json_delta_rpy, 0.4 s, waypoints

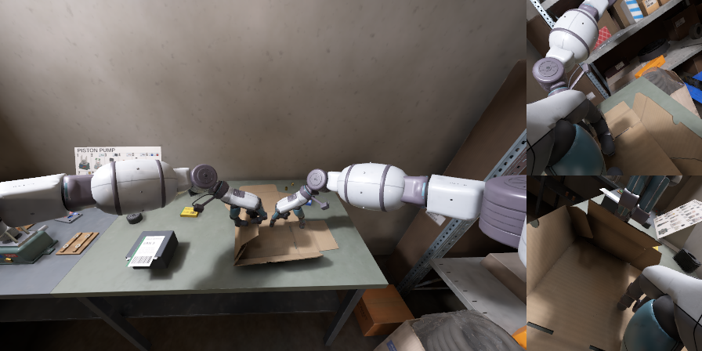R 750 -101 20, 0 1 -100, 5 100 1, 77, tips 24 -10 151, 22 121 155, 9 54 93. L 672 36 111, 0 -22 -98, -2 98 -22, 8, tips 24 -32 133, 30 -65 122, 8 -54 93. Base. Head 0 33. Camera 212 -1 623, 84 0 -54, 0 -100 0

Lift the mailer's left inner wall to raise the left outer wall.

{"right": {"position": {"x": 0.5, "y": -1.8, "z": -10.2}, "rotation": {"roll": -0.6, "pitch": 0.1, "yaw": -0.8}, "grip": 0.52, "thumb": {"thumb_x": 1.9, "thumb_y": 0.9, "thumb_z": 0.2}, "index": {"index_x": -1.5, "index_y": -6.9, "index_z": 1.0}, "middle": {"middle_x": -0.1, "middle_y": -0.2, "middle_z": 0.3}}, "left": {"position": {"x": 8.3, "y": 87.8, "z": 14.4}, "rotation": {"roll": 3.0, "pitch": 0.6, "yaw": 0.1}, "grip": 0.19, "thumb": {"thumb_x": -0.2, "thumb_y": 0.9, "thumb_z": 0.9}, "index": {"index_x": -7.7, "index_y": -28.5, "index_z": 14.8}, "middle": {"middle_x": 0.0, "middle_y": -0.5, "middle_z": -0.3}}, "base": {"forward": -0.1, "left": 0.0, "turn_left": 0.0}}
